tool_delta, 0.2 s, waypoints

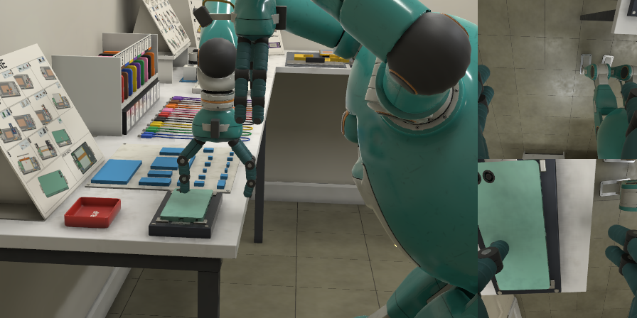R -32 429 1387, 0 100 0, 100 0 -7, 99, tips 0 -59 146, 12 58 146, -12 58 146. L 24 213 1088, 0 100 0, 9 0 100, 126, tips 0 75 145, 12 -74 147, -12 -74 147. Base. Camera 1251, 1 26 96, 100 -2 0

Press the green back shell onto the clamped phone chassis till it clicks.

R519513469500500500501t500500500i500501500m500501500 L500500500 B500500500
